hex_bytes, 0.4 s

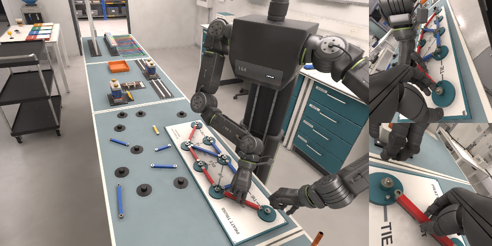R 233 704 564, 1 100 -2, -41 -1 -91, 6, tips 13 32 105, 18 52 107, 3 51 106, -9 34 56, -18 33 50. L 345 658 489, 0 100 0, 75 1 -66, 30, tips 13 -18 104, 20 -61 106, 5 -61 106, -8 -34 56, -18 -33 50. Base. Camera 737, 2 55 83, 100 -3 0

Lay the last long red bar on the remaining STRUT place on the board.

8028047FD800800800F8D7F96EA86E80A8788237FD86E82F8008008008008008008008008008008008009FC800800800800800800800800800800800800800800800800800800
